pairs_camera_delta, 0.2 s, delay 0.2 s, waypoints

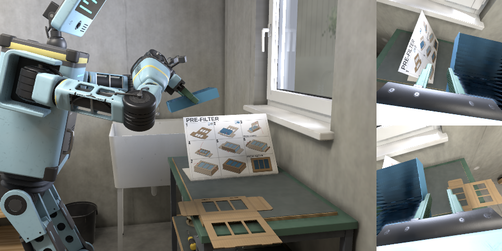R 21 -97 1337, 74 64 23, 16 16 -97, 38. L -10 -126 1519, 74 62 24, 17 17 -97, 38. Base. Camera 1294, -1 -98 -17

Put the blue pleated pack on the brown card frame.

R: position x=-1 y=-1 z=+4 rotation rx=+0.3 ry=-0.2 rz=-0.1 grip=+2 | L: position x=+0 y=+1 z=-6 rotation rx=-0.3 ry=+0.8 rz=+0.1 grip=+2 | base forward=+1 left=-26 turn_left=-0.1
